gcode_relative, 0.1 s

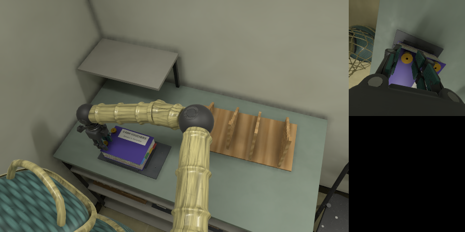R 540 390 105, 1 1 -100, 100 8 1, 38. Base. Camera 91 -293 1213, 51 31 -80, 39 -92 -11

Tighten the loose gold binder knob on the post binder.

G91 G1 X0.0 Y0.0 Z0.0 A-0.2 B-0.2 C11.0 S38.4
